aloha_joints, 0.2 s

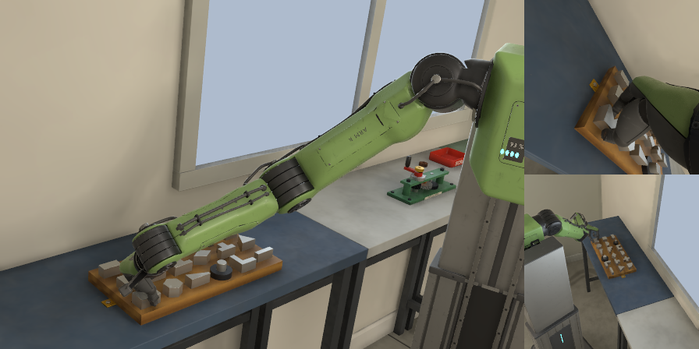R joints 17 42 53 -98 79, 310 -607 43, -41 12 -91, -34 -94 3, 10, tips 15 29 124, 16 64 125, 7 45 62, -10 43 55. Torso joints 842. Camera 1273 31 786, -85 -37 -37, -44 89 12
[0.292, 0.733, 0.925, -1.714, 1.374, 0.10, 0.015, 0.029, 0.124, 0.016, 0.064, 0.125, 0.007, 0.045, 0.062, -0.010, 0.043, 0.055, 0.842]

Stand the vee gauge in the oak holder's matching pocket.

[0.291, 0.733, 0.925, -1.714, 1.374, 0.16, 0.015, 0.024, 0.124, 0.015, 0.069, 0.125, 0.007, 0.044, 0.065, -0.010, 0.042, 0.057, 0.842]
